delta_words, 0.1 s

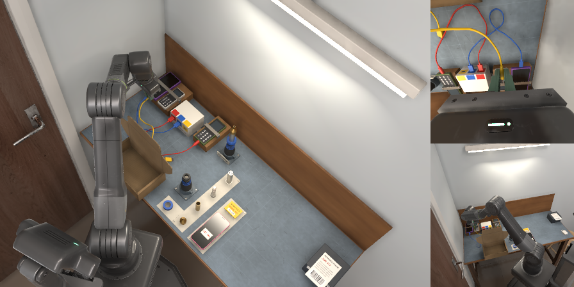R -158 1481 1063, 7 99 7, -70 0 71, 8. Base. Camera 1644, 6 86 50, 100 -7 0

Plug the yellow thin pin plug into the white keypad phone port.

R right 5 down 57 near 1 tipaway 0 close 8 B500500500
